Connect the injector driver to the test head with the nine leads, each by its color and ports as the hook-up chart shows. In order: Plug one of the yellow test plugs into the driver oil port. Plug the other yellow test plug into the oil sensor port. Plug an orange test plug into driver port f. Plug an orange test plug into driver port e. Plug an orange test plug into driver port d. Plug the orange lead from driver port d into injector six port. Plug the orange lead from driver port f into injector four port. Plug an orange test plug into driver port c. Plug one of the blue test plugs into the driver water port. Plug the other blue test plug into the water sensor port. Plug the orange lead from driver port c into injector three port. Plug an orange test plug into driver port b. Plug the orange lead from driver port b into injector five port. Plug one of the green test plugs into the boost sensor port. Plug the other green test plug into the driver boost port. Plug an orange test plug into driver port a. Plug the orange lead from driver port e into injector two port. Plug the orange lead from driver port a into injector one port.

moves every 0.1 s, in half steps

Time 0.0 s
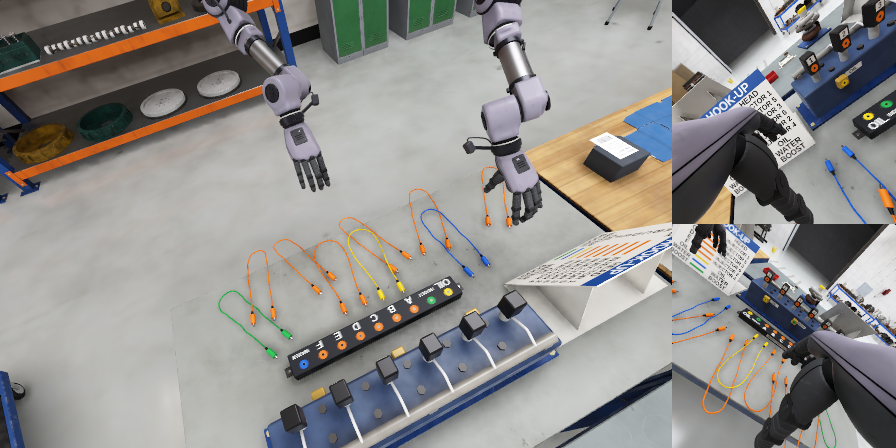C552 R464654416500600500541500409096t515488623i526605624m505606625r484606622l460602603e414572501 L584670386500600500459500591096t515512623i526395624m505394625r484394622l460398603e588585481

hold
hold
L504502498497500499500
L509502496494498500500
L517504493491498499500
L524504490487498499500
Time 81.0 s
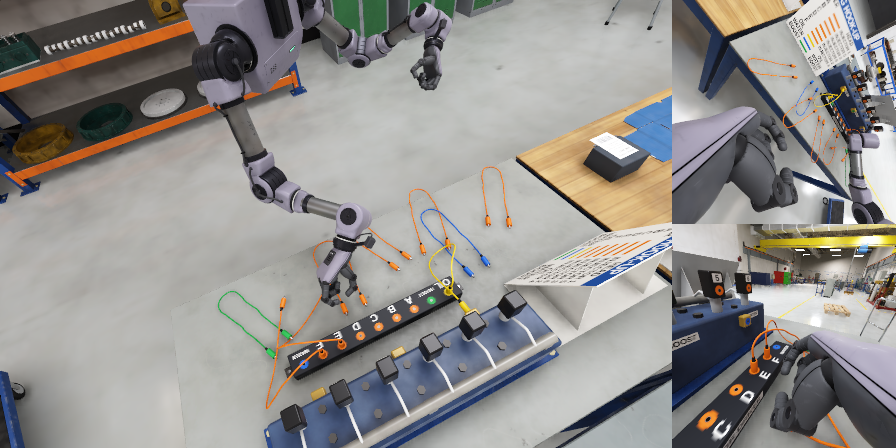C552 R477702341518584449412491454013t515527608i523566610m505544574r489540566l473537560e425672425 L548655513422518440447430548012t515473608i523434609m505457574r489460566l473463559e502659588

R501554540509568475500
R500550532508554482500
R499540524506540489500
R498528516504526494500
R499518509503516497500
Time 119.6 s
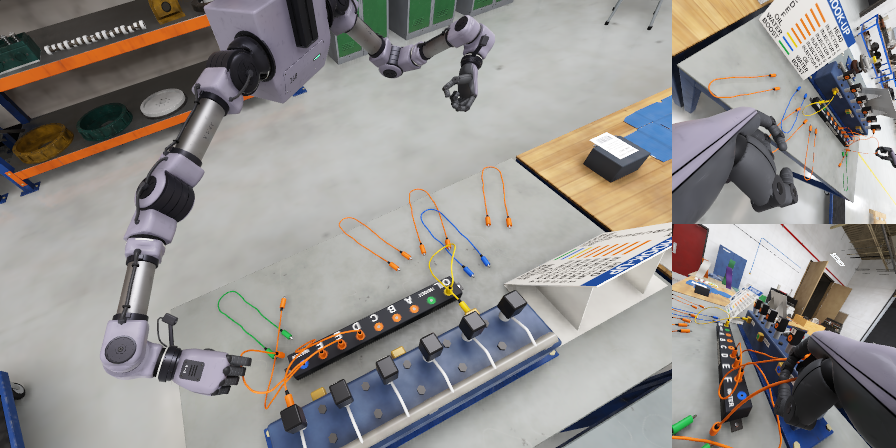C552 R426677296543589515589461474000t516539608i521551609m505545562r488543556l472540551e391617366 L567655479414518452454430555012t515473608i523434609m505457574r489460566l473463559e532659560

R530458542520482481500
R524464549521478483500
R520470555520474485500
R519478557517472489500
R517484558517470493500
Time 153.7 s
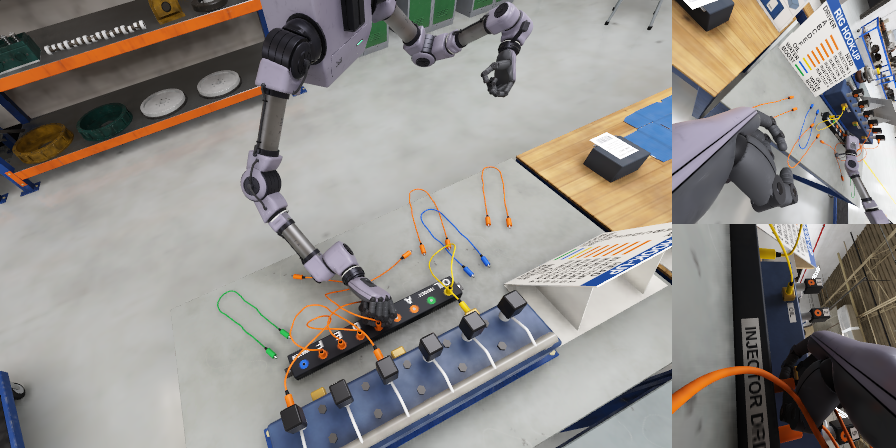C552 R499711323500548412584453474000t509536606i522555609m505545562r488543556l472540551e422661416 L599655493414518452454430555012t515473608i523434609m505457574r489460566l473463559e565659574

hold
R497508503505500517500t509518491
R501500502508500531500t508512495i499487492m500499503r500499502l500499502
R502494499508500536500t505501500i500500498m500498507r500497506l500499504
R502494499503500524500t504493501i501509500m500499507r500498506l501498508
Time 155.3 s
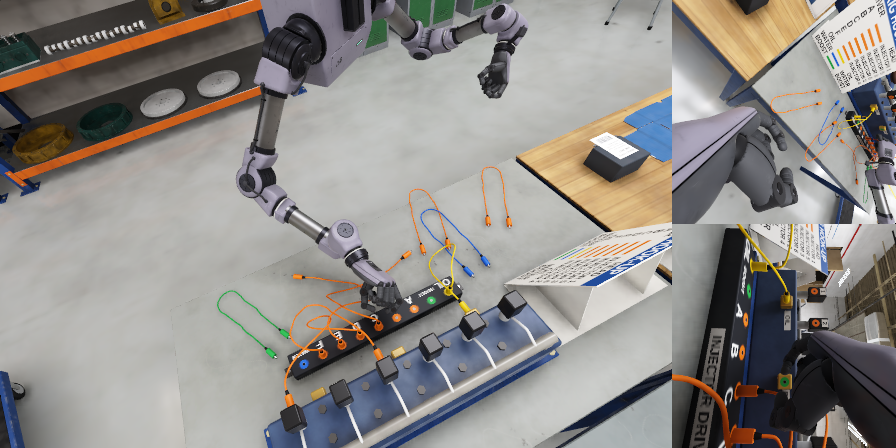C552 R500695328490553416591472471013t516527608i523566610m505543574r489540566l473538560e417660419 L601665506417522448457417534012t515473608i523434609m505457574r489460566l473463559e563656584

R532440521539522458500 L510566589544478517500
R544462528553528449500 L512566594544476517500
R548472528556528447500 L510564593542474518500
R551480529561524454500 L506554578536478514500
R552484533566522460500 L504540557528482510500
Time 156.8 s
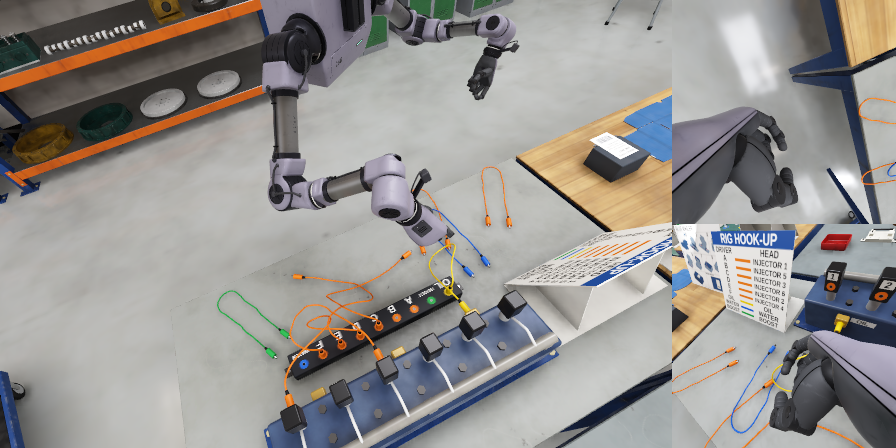C552 R540670381522566572561549437013t516527608i523566610m505543574r489540566l473538560e447657399 L604685533427532439471406484012t515473608i523434609m505457574r489460566l473463559e558650599

R533450603564478498500
R531452604562476499500
R525458587554478500500
R517468564541482501500
R510482535525490498500
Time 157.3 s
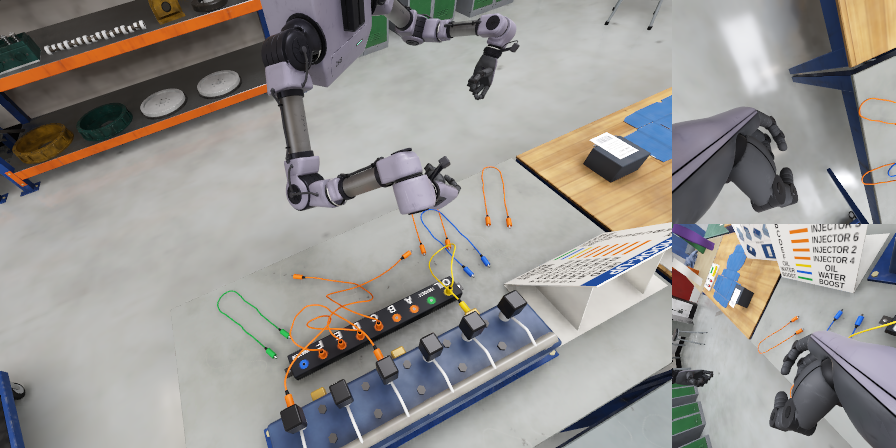C552 R546656406504522597569570481013t516527608i523566610m505543574r489540566l473538560e459659401 L604685533427532439471406484012t515473608i523434609m505457574r489460566l473463559e558650599

R505496511
hold
hold
hold
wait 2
R502502499 L499502498
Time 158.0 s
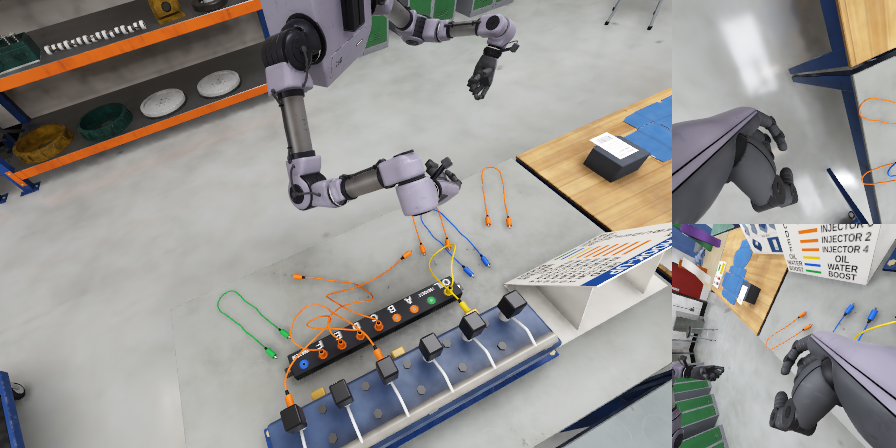C552 R547655407503518598570570485013t516527608i523566610m505543574r489540566l473538560e459659402 L604685533428532439471406484012t515473608i523434609m505457574r489460566l473463559e558650599

hold
hold
hold
B499499498
B497496490
B494491477
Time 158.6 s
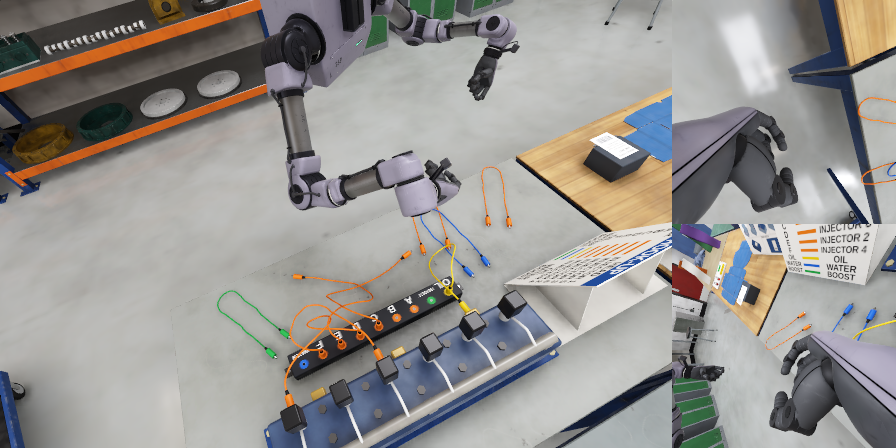C552 R545655407505518598570570484013t516527608i523566610m505543574r489540566l473538560e458659402 L604685531427532440471406485012t515473608i523434609m505457574r489460566l473463559e558650598

B491486464
B489482452
B486478441
B483476433
B481474429
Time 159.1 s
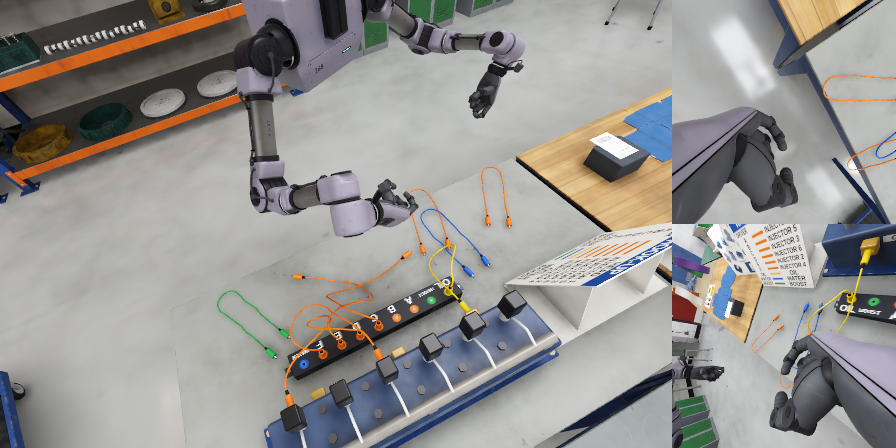C552 R514655391523518596566570471013t516527608i523566610m505543574r489540566l473538560e427659402 L594685502417532455469405490012t515473608i523434609m505457574r489460566l473463559e562650576

B480472425
B480471421
B480472421
B480473425
B481474430
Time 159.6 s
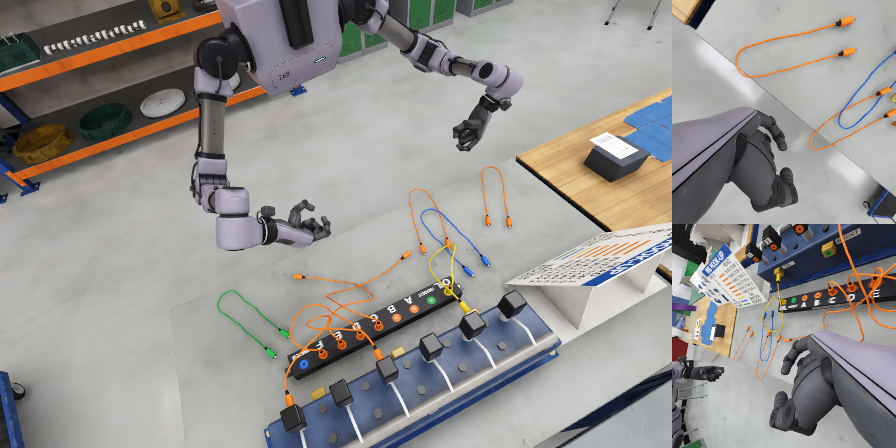C552 R462655379549518586555570454013t516527608i523566610m505543574r489540566l473538560e382659415 L570685464407532480467405499012t515473608i523434609m505457574r489460566l473463559e560650544

B484477436
B487481447
B490484458
B493488470
B496493482
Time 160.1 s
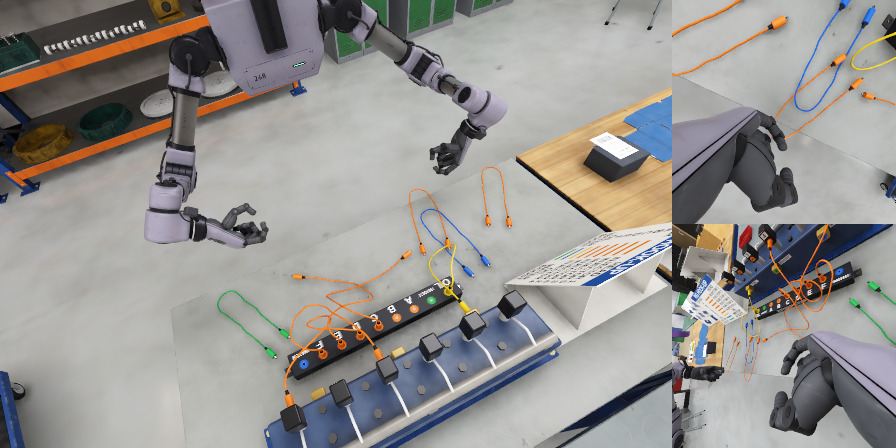C552 R427655380564518575545570445013t516527608i523566610m505543574r489540566l473538560e355659429 L549685443405532497468405505012t515473608i523434609m505457574r489460566l473463559e554650523

B499497492
B500496490
B501491480
B502485466
B502479454
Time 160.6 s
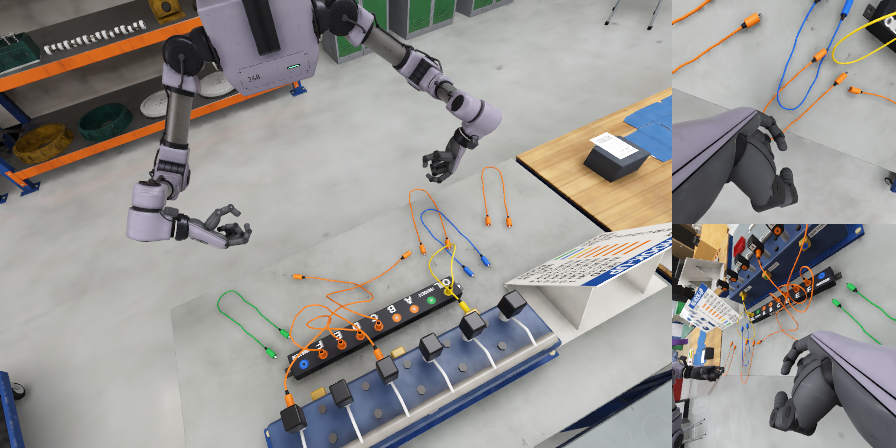C552 R415655379568518571542570442013t516527608i523566610m505543574r489540566l473538560e346659433 L541685434405532503468406508012t515473608i523434609m505457574r489460566l473463559e551650514

B502475443
B502471434
B503468429
B503467426
B502465422
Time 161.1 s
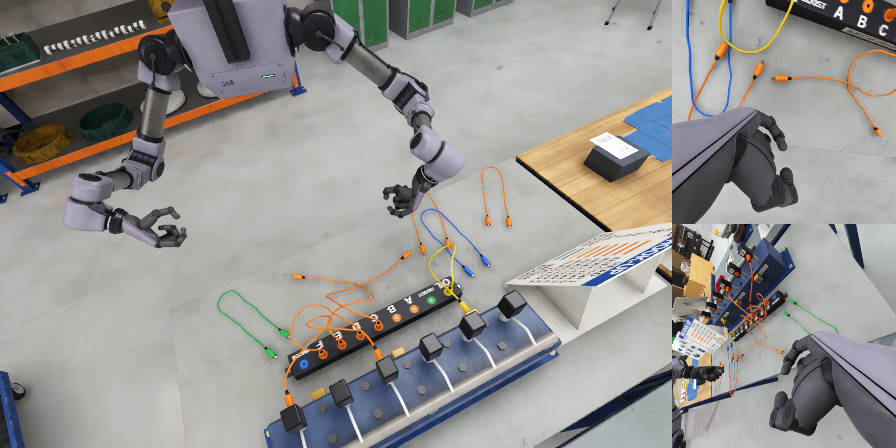C552 R371655381583518552526570434013t516527608i523566610m505543574r489540566l473538560e317659451 L506685404409532526471406515012t515473608i523434609m505457574r489460566l473463559e536650479

B502466423
B502467426
B502469429
B502472437
B502476445
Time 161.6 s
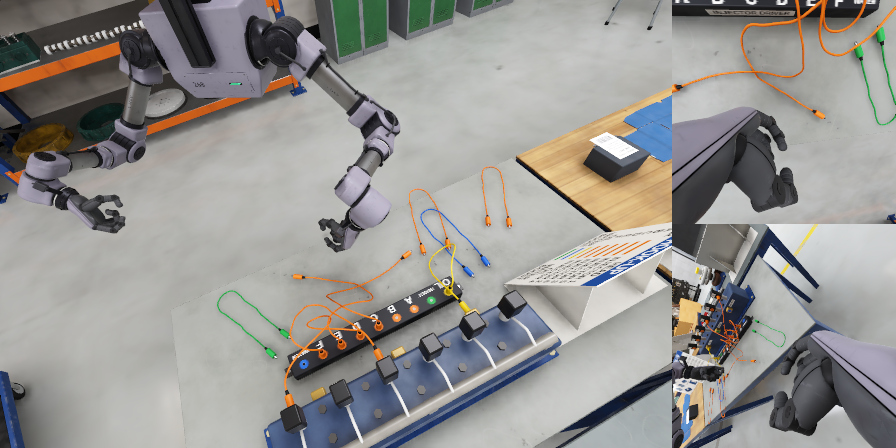C552 R324655397594518528508570429013t516527608i523566610m505543574r489540566l473538560e291659478 L461685383419532549476405522012t515473608i523434609m505457574r489460566l473463559e509650447

B502480456
B502486467
B501491480
hold
hold
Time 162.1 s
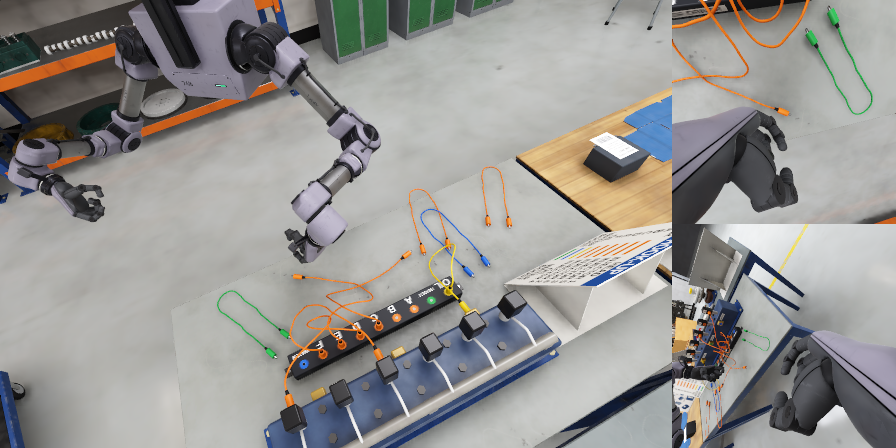C552 R307655407597518518500570428013t516527608i523566610m505543574r489540566l473538560e283659491 L442685378425532558479406525012t515473608i523434609m505457574r489460566l473463559e497650437

hold
R502500499
hold
hold
hold
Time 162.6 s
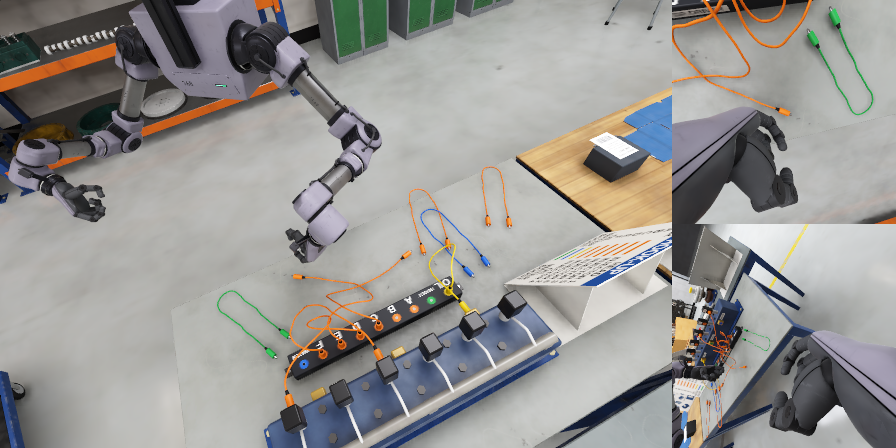C552 R308655406597518518500570429013t516527608i523566610m505543574r489540566l473538560e283659490 L442685378425532557478406525012t515473608i523434609m505457574r489460566l473463559e497650437

L504500500499500498500
L527504498502494488500
L559506496504488477500
L591508496505480465500
L614510495506474457500
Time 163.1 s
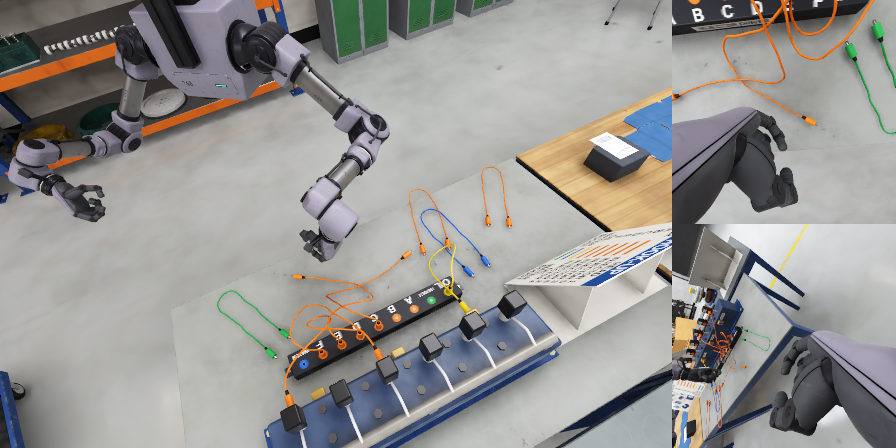C552 R308655406597518518500570429013t516527608i523566610m505543574r489540566l473538560e283659490 L457687377426545550458411518012t515473608i523434609m505457574r489460566l473463559e503645438

L623510495506472452500
L621508496505470453500
L620508499505470453500
L622508498502468452500
L622506498500468452500
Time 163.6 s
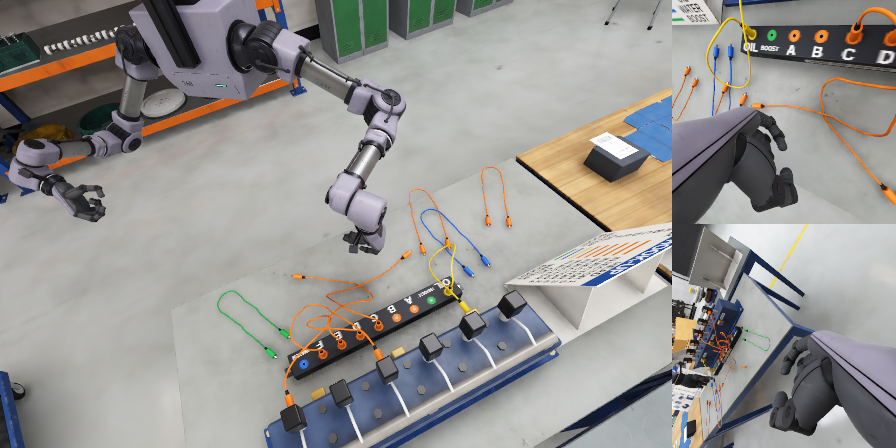C552 R308655406597518518500570429013t516527608i523566610m505543574r489540566l473538560e283659490 L490690376440573533422437497012t515473608i523434609m505457574r489460566l473463559e514630441

L621506501498468453500
L619506501495470455500
L619504501493470455500
L622504502490470454500
L620506503488470455500
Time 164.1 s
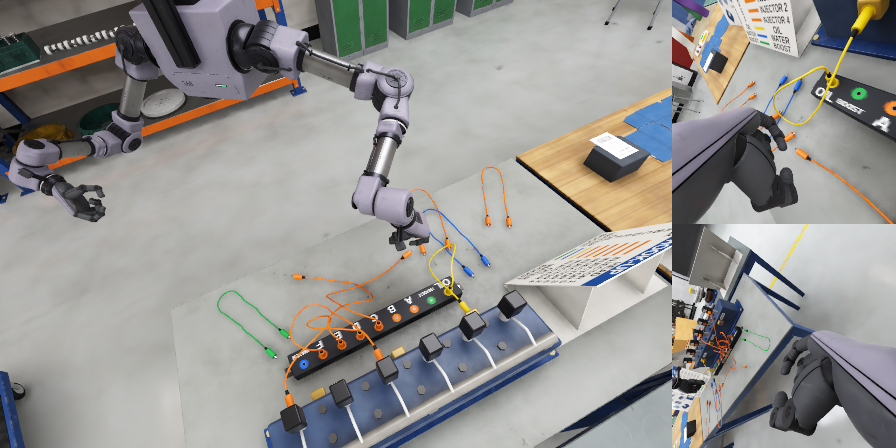C552 R308655406597518518500570429013t516527608i523566610m505543574r489540566l473538560e283659490 L524692376468594515407472475012t515473608i523434609m505457574r489460566l473463559e519618443

L616508505485472457500
L619512506480474456500
L620516508477478460500
L616524509472478462500
L611540513464480465500
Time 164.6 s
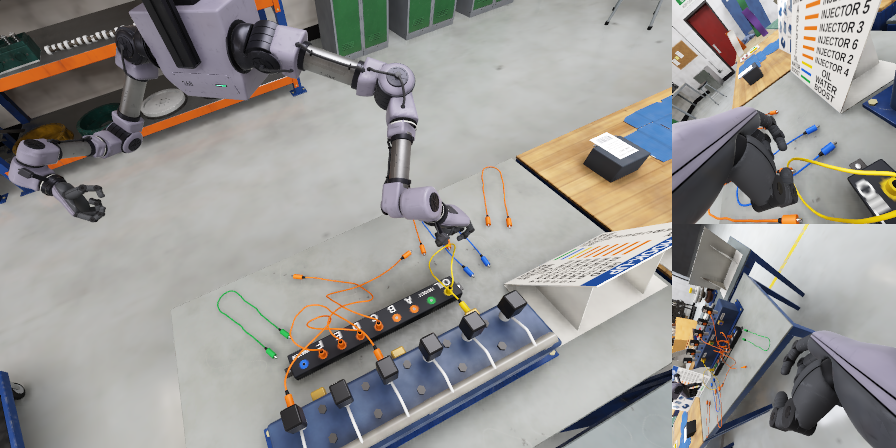C552 R308655406597518518500570428013t516527608i523566610m505543574r489540566l473538560e283659490 L557696376503600491410499457012t515473608i523434609m505457574r489460566l473463559e521618446

L604556516459484469500
L588566516454488478500
L570570513452492483500
L544560508461496490500
L521550504470498495500
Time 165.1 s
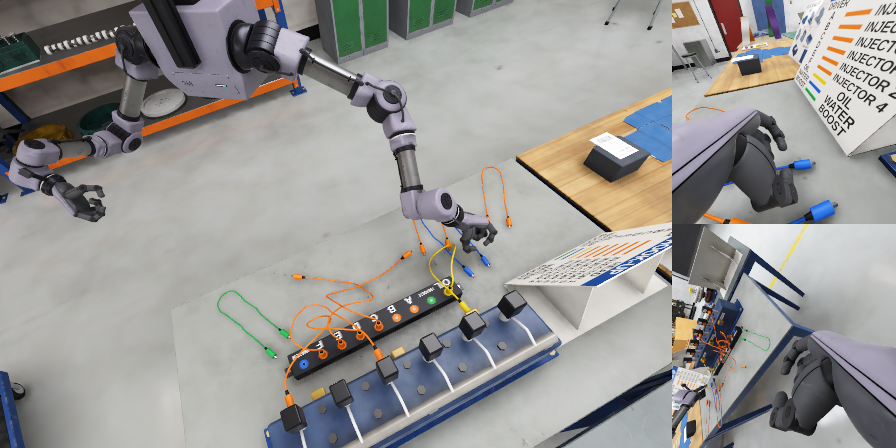C552 R308655406597518518500570429013t516527608i523566610m505543574r489540566l473538560e283659490 L576711378520588457413495450012t515473608i523434609m505457574r489460566l473463559e516633455

L507532501482498499500
L501520502491500499500
L500508500496500500500
hold
hold
L498502501
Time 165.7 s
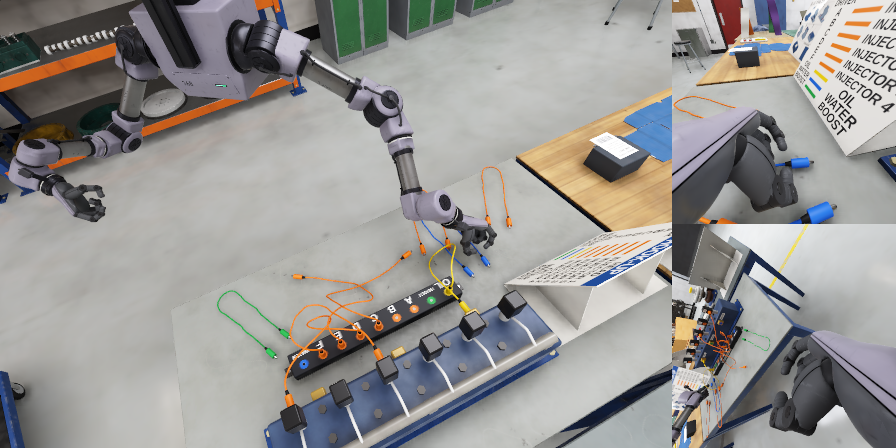C552 R308655406597518518500570429013t516527608i523566610m505543574r489540566l473538560e283659490 L577714378521585452414493450012t515473608i523434609m505457574r489460566l473463559e514638457

hold
hold
L517516489500496500500
L531534476500494500500
L519540477
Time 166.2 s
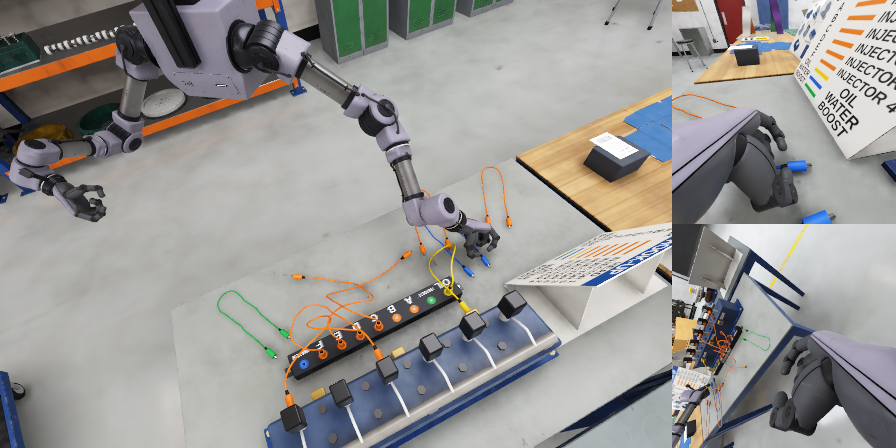C552 R308655406597518518500570429013t516527608i523566610m505543574r489540566l473538560e283659490 L580718376521585452415492448012t515473608i523434609m505457574r489460566l473463559e508644451

L506532489
L504522500
L503516501
L497512499
hold
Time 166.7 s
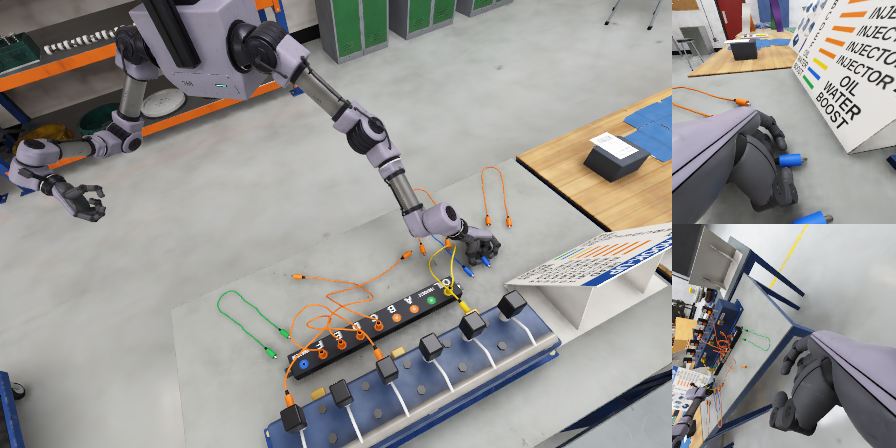C552 R308655406597518518500570429013t516527608i523566610m505543574r489540566l473538560e283659490 L581724375521585452415492448012t515473608i523434609m505457574r489460566l473463559e501649443

hold
Lt500499500i500501500
Lt500496500i500505500
L500502500
Li500505500
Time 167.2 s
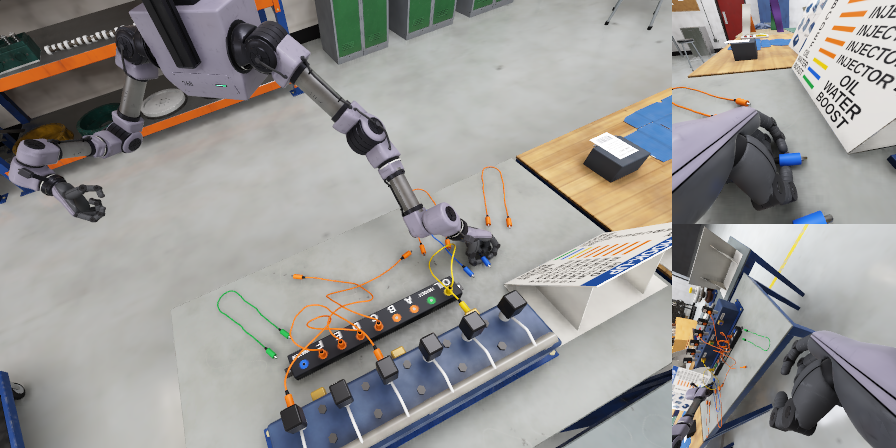C552 R308655406597518518500570429013t516527608i523566610m505543574r489540566l473538560e283659490 L581724375522585453415493448008t516470608i522438609m505457574r489460566l473463559e501649442

Lt500498500i500505500
Lt500498500i500505500
Lt500498500i500504500
Lt500498499i500504498
Lt501489495i499511493m500500497r500500498l500499498
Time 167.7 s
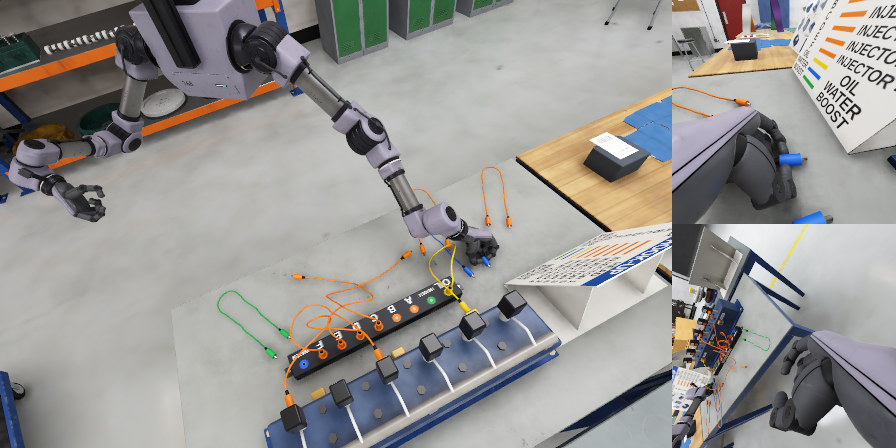C552 R308655406597518518500570429013t516527608i523566610m505543574r489540566l473538560e283659490 L581724375522585453415493448004t516468608i522442610m505457574r489460566l473463559e501649442

Lt502481490i498518488r500500497l500500497
Lt503479489i499519487m500500497
Lm500500497r500500497l500500498
Lm500500497r500500497l500500498
Lm500500497l500500498
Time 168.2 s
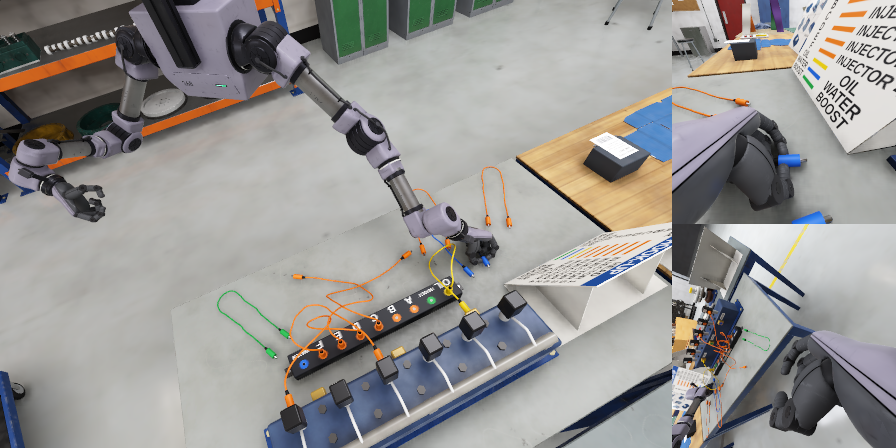C552 R308655406597518518500570429013t516527608i523566610m505543574r489540566l473538560e283659490 L581724374522585452415493448001t514467607i522444608m505457569r489460562l473462556e501649442

Lt504479490m500500497r500500497l500500498
L499498503
L503478503498498501500t504480490m500500497r500499497l500499498
L505452507t505482491i499517489m500500497l500499498
L495430515507504495500t505486494i499514493r500499498l500499498
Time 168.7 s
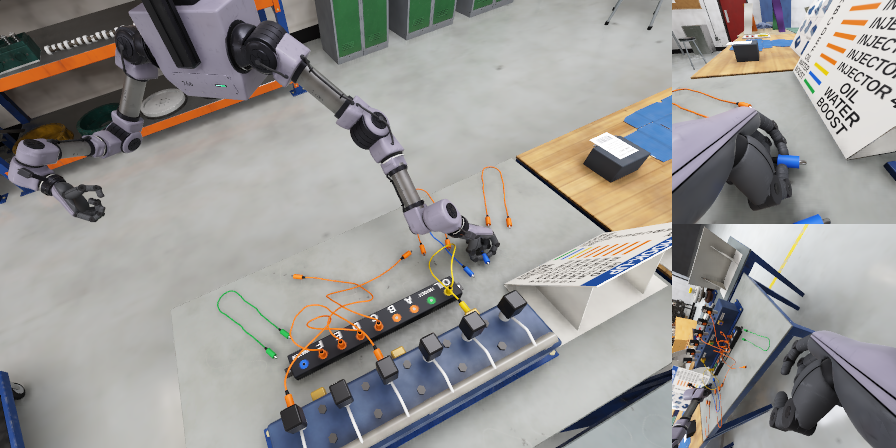C552 R308655406597518518500570429013t516527608i523566610m505543574r489540566l473538560e283659490 L581719375522585452416492447000t512466608i522444609m505456565r488459558l473462553e506646448

L480426530521512489500t506485493i499515492m500499498r500499498l500499498
L473440545542520476500t506484492i499515491
L476456553557526464500t505484492m500499499r500499499l500499499
L478454548561530454500t505486493i499513492r500499500
L481444538559530448500t505487494i499512493l500499500
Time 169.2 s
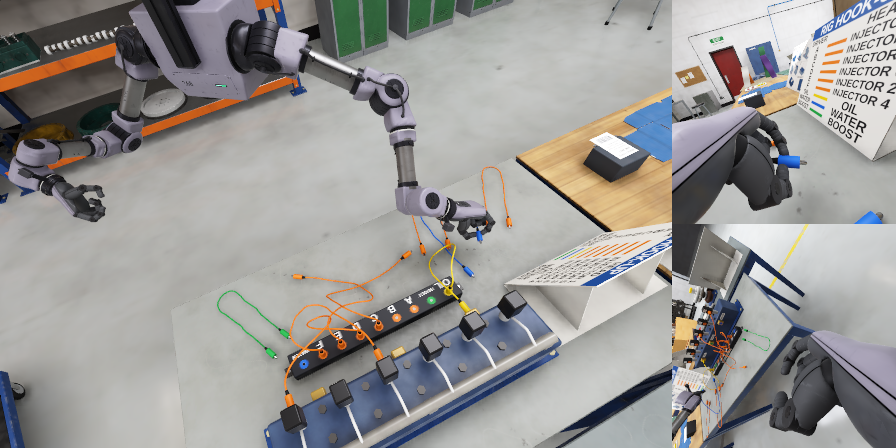C552 R308655406597518518500570429013t516527608i523566610m505543574r489540566l473538560e283659490 L577704387539590480411531467001t512466608i522445609m505455563r488457556l472460551e519630459

L474430528557530444500t505488494
L461424516552530442500t504489495i499511494
L438418497546534443500
L418418484538536444500i499510494
L400430476526538453500t504489495
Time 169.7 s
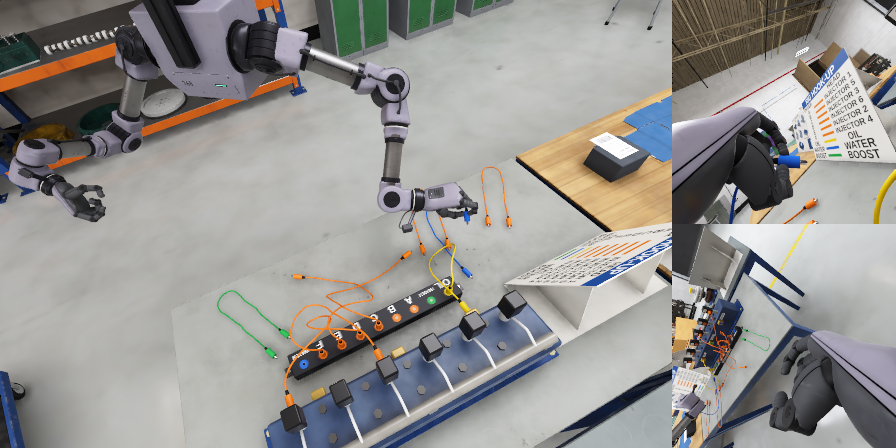C552 R308655406597518518500570429013t516527608i523566610m505543574r489540566l473538560e283659490 L565683390577564498437576516002t513467608i522445610m505455563r488457556l472460551e520629465

L386444475518538465500
L378454482509536475500
L378460491504534479500
L376464503501534480500
L375464510497532482500
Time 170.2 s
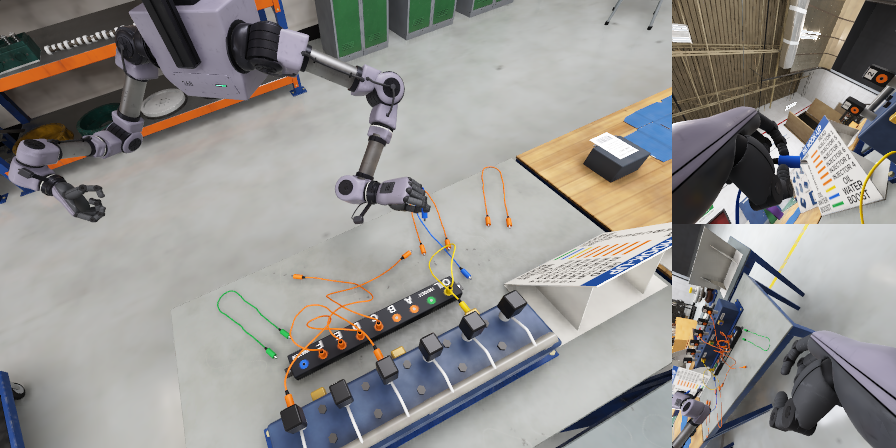C552 R308655406597518518500570429013t516527608i523566610m505543574r489540566l473538560e283659490 L533669386586545476466586539002t513467608i522445610m505455563r488457556l472460551e516636473

L377464515494528481500
L374464514493526477500
L375472505495528476500
L373478491497530476500
L377484479497528477500
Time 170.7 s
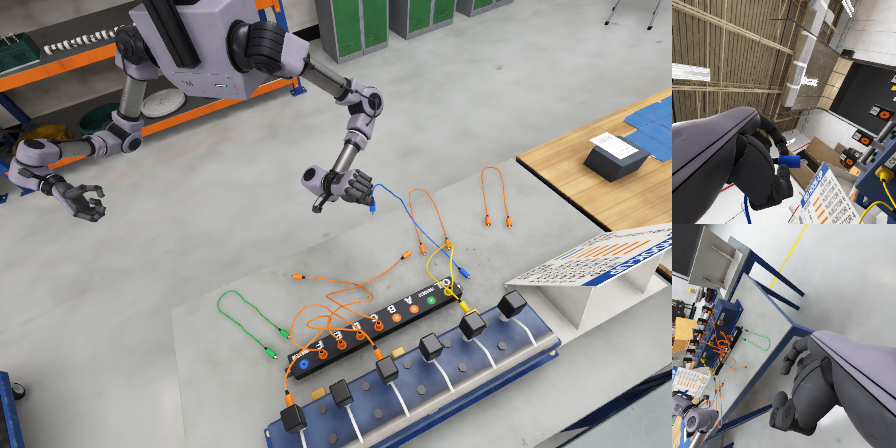C552 R308655406597518518500570429013t516527608i523566610m505543574r489540566l473538560e283659490 L500661387585527454494591540002t513467608i522445610m505455563r488457556l472460551e500654486

L377490468501528480500
L374496460508528482500
L377502457513526484500
L380512454519526488500
L380520449525528492500
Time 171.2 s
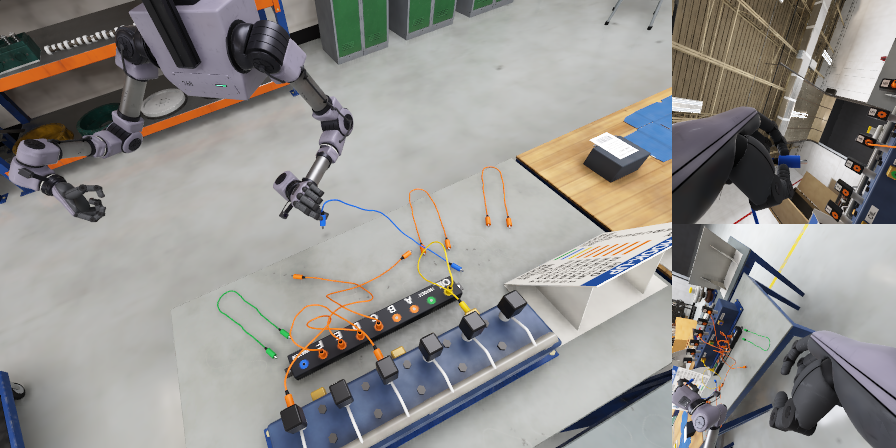C552 R308655406597518518500570429013t516527608i523566610m505543574r489540566l473538560e283659490 L467660376576520438516587547002t513467608i522445610m505455563r488457556l472460551e474671489

L384526448530530499500
L387528449531534502500
L386526453529540508500
L388522459525542514500
L403514468519540516500
